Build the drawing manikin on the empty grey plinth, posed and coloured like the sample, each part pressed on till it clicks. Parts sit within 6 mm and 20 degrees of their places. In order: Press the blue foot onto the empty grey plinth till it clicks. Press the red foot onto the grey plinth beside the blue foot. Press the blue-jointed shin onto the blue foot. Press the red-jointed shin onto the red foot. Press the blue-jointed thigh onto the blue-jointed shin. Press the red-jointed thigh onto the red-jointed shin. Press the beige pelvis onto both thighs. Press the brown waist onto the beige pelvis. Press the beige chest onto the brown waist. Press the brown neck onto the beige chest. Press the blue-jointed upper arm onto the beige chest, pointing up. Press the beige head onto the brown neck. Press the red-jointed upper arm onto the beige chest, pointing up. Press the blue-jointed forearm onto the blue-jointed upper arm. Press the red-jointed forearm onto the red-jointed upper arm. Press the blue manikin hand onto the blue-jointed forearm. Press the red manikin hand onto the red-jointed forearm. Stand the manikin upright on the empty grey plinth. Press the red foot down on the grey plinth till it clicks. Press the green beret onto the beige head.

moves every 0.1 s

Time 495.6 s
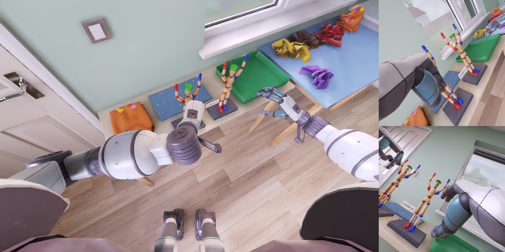C562 R596655363436551557462414534100t522498653i534618654m509618654e660597231 L510640333502592539488539409000t530445600i527443652m508446593e394628277

L504462500488515503500e495475532
L503463501488515503500e497474534
L503461502488516504500e498472535
L502463503488516504500e499472534
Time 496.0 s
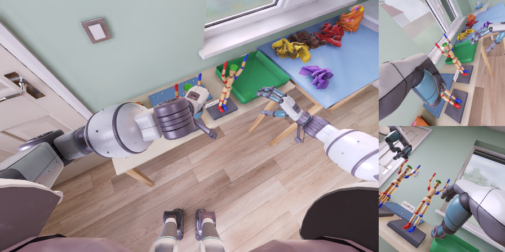C562 R596655363436551557462414534100t522498653i534618654m509618654e660597231 L512624332504598521464521409000t530445600i527443652m508446593e393618290

L501462506488516503500e500470533
L500465509488515503500e499469531
L499466512488515504500
L496466516490512503500
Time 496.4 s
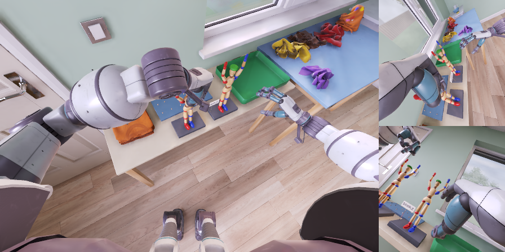C562 R596655363436551557462414534100t522498653i534618654m509618654e660597231 L512611333502600507446507416000t530445600i527443652m508446593e393605303

L493468521494507501500
L489472527
L486477532
L484485535
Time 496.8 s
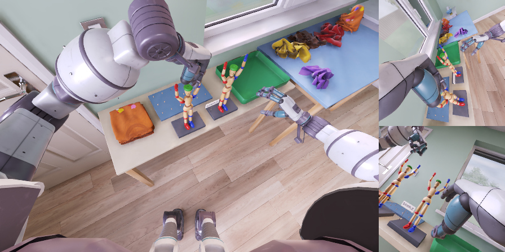C562 R596655363436551557462414534100t522498653i534618654m509618654e659597231 L508597344500600500438500421000t530445600i527443652m508446593e391597309

L484493533
L487499527
L492501518
L495500510
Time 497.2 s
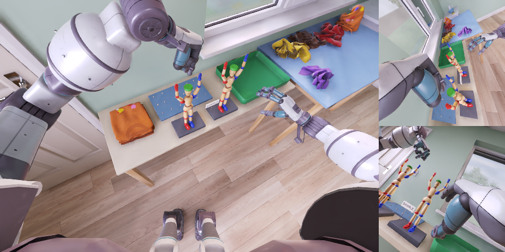C562 R596655363436551557462414534100t522498653i534618654m509618654e660597230 L503596354500600500439500421000t530445600i527443652m508446593e388594308

L498500504
hold
hold
hold
Lt500500503i499496502
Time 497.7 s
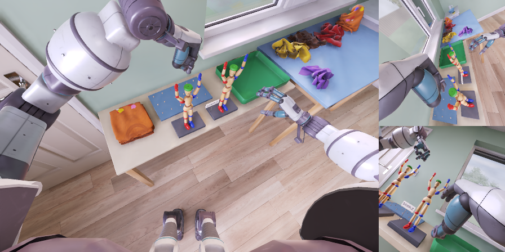C562 R596655363436551557462414534100t522498653i534618654m509618654e660597231 L502596356500600500439500421000t530445600i527443652m508446593e388594308

Lt499502522i497479506
L500500500t495523546i495454505
Lt493551548i496445500
Lt493562527i498450495
